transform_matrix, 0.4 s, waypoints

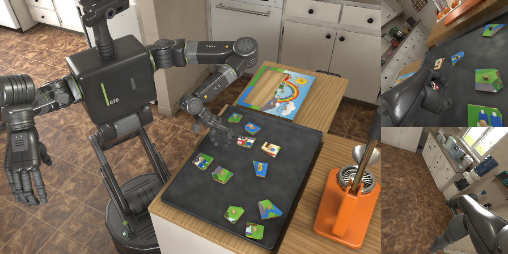R 531 -350 459, 0 0 -100, 92 -39 0, 96, tips 15 -12 123, 21 106 124, 4 106 125, -13 107 122, -28 104 102. L 358 265 71, 1 1 -100, -54 -84 -1, 27, tips 14 -26 124, 24 -68 125, 6 -68 125, -10 -41 66, -22 -39 60. Base. Camera 1195 -278 1102, -66 32 -68, 51 86 -8
right matrix: 0.389 0.921 -0.003 0.531 0.921 -0.389 -0.001 -0.350 -0.002 -0.003 -1.000 0.459; gripper: 0.096; thumb: 0.015 -0.012 0.123; index: 0.021 0.106 0.124; middle: 0.004 0.106 0.125; ring: -0.013 0.107 0.122; little: -0.028 0.104 0.102
left matrix: 0.839 -0.544 0.007 0.358 -0.544 -0.839 0.010 0.265 0.001 -0.012 -1.000 0.071; gripper: 0.027; thumb: 0.014 -0.026 0.124; index: 0.024 -0.068 0.125; middle: 0.006 -0.068 0.125; ring: -0.010 -0.041 0.066; little: -0.022 -0.039 0.060
base: 0.000 0.000 0.000

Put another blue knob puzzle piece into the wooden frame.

right matrix: 0.388 0.921 -0.003 0.531 0.921 -0.388 0.000 -0.352 -0.001 -0.003 -1.000 0.459
left matrix: 0.717 -0.697 0.003 0.350 -0.697 -0.717 0.000 0.178 0.003 -0.002 -1.000 0.059; ring: -0.010 -0.040 0.065; little: -0.021 -0.039 0.060
